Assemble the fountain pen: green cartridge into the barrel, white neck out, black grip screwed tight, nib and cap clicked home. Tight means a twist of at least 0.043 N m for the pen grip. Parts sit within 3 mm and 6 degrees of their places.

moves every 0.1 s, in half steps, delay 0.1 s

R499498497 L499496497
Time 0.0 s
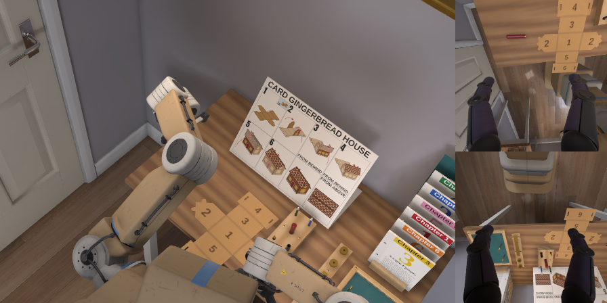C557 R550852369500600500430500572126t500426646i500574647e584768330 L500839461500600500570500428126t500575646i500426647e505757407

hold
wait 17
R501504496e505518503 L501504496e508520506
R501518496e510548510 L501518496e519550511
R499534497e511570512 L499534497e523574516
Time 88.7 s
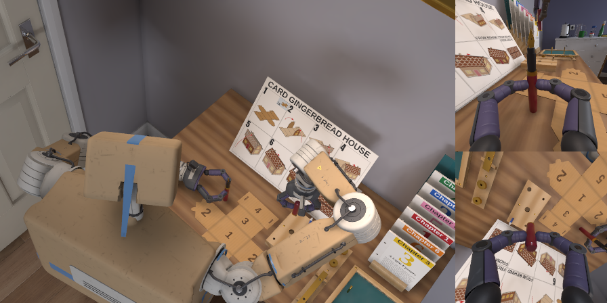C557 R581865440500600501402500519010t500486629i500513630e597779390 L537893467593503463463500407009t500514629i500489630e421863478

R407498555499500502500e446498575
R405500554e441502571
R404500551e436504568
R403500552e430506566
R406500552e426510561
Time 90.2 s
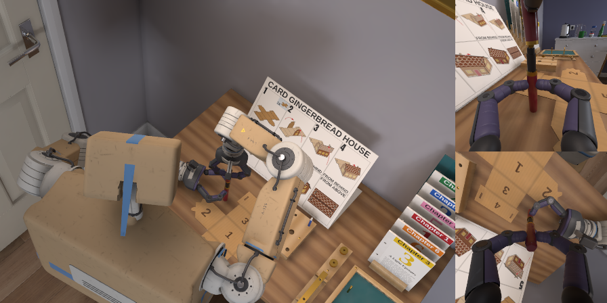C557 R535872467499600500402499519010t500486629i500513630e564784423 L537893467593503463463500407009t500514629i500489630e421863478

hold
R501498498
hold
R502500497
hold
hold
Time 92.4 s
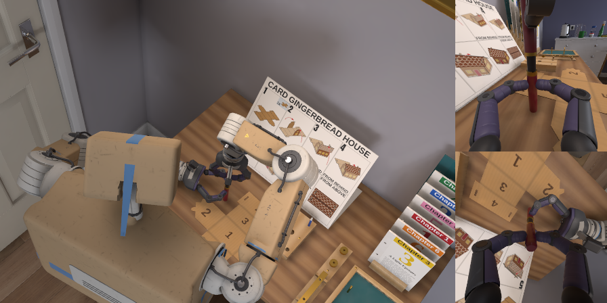C557 R535875467498600506402497519010t500486629i500513630e567786423 L537893467593503463463500407009t500514629i500489630e421863478

hold
hold
hold
R499506497
R499514497
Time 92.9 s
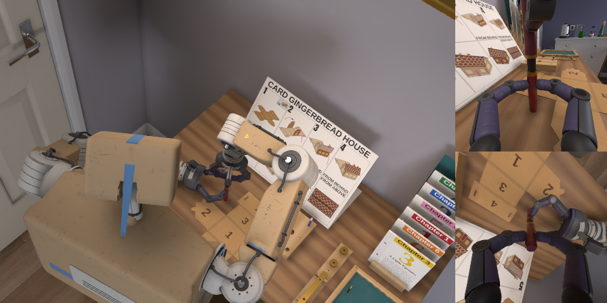C557 R535876467498600506402497519010t500486629i500513630e567786423 L537893467593503463463500407009t500514629i500489630e421863478

R501518498
R501518496
R501514496t500512492i500481488
R501510498t500509495i500486492
R499508497t500508496i500487493
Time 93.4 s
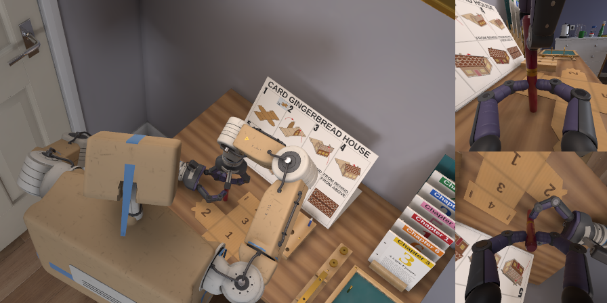C557 R535880467498600506402497519010t500486629i500513630e568789424 L537893467593503463463500407009t500514629i500489630e421863478

R499510497t500509495i500485492
Rt500511494i500482490
Rt500512493i500480488
R501500496t500513492i500479487
R501494496
R499492497
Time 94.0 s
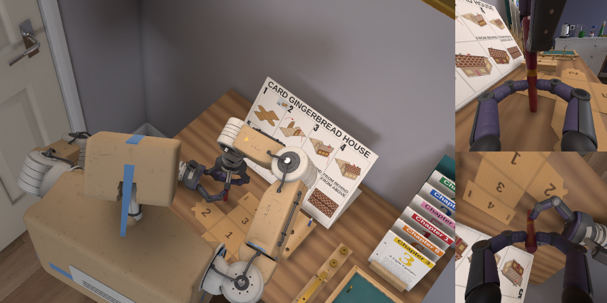C557 R535881467498600506402497519010t500486629i500513629e568790424 L537893467593503463463500407009t500515629i500489630e421863478

R499490497t500512493i500481488
R499490497t500509495i500486492
hold
Rt500510494i500484491
Rt500512493i500482489
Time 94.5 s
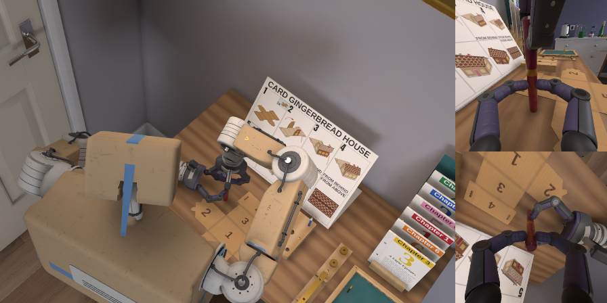C557 R535880467498600506402497519010t500486629i500513630e568789424 L537893467593503463463500407009t500515629i500489630e421863479

Rt500509494i500485491
Rt500503498i500495497
Rt500499500i500501500
Rt500497500i500503500
Rt500495500i500505500
Rt500488499i500512499
Rt500491500i500510500
Ri500507500
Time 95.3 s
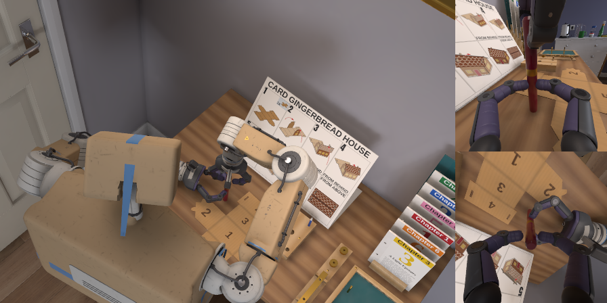C557 R535880467498600506402497519027t500477630i500521630e568789424 L537893467593503463463500407009t500515629i500489630e421863478

hold
hold
Rt500501500
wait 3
R499496497
R499484497
R501470498
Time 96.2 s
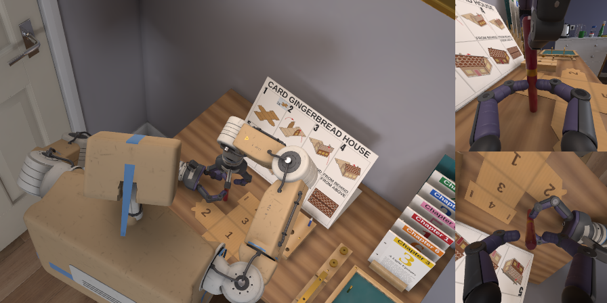C557 R535879467498600506402497519034t500475630i500525630e568789424 L537893467593503463463500407009t500515629i500489630e421863478

R503448495
R509432484 L499496497
R529442457e534458461 L498486499
R551464433 L497474501502500501500
R558474423 L495476504506502509500
